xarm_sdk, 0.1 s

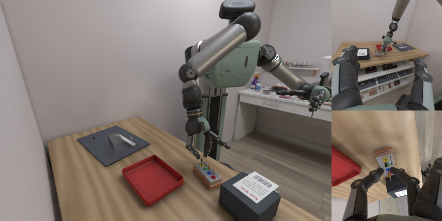R 499 -378 83, 29 10 -95, 0 99 10, 13, tips 0 -16 145, 23 102 130, 0 14 147, -23 101 130. L 479 50 266, 0 -100 -7, -100 -1 6, 126, tips 0 76 145, 23 -74 147, 0 -74 147, -23 -74 147. Base. Camera 988 -640 453, -92 23 -33, 25 97 -1
right.set_servo_cartesian([498.5, -378.5, 82.6, 173.9, 17.0, 178.3])
right.set_gripper_position(85)
right.move_thumb(0.0, -16.0, 145.0)
right.move_index(23.0, 102.0, 129.8)
right.move_middle(0.0, 14.3, 147.2)
right.move_ring(-23.0, 101.5, 130.2)
left.set_servo_cartesian([478.9, 50.3, 266.5, 141.4, -84.9, -51.1])
left.set_gripper_position(850)
left.move_thumb(0.0, 75.7, 144.9)
left.move_index(23.0, -74.1, 146.5)
left.move_middle(0.0, -74.1, 146.5)
left.move_ring(-23.0, -74.1, 146.5)
base.move(0.0, 0.0, 0.0)

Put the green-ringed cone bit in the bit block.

right.set_servo_cartesian([483.8, -392.6, 105.1, 173.9, 16.9, 175.3])
right.set_gripper_position(88)
right.move_thumb(0.0, -16.5, 145.0)
right.move_index(23.0, 102.5, 129.4)
right.move_middle(0.0, 14.1, 147.2)
right.move_ring(-23.0, 102.8, 129.2)
left.set_servo_cartesian([478.6, 50.7, 266.6, 142.4, -84.9, -52.1])
